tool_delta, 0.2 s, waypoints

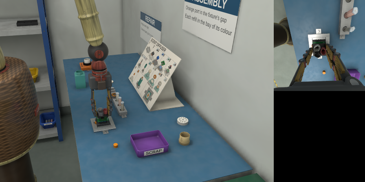R -150 596 987, 1 100 0, 96 0 30, 49. Base. Camera 670, 0 45 89, 100 -1 0

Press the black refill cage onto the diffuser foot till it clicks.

R500499506500500500491 B500500500
